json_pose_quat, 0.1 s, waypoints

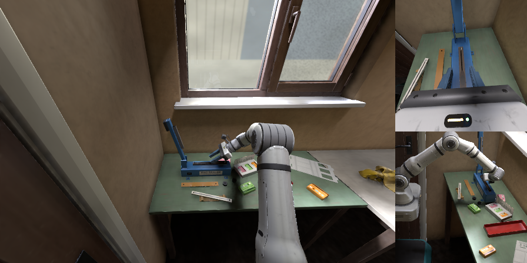R 640 169 123, -15 78 -61, 98 18 0, 40. Camera 14 163 688, 85 13 -51, 15 -99 0
{"arm": {"position": [0.640, 0.169, 0.123], "rotation": [0.342, -0.574, -0.689, -0.281], "gripper": 0.040}}

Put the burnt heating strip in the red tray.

{"arm": {"position": [0.641, 0.170, 0.115], "rotation": [0.339, -0.573, -0.689, -0.287]}}
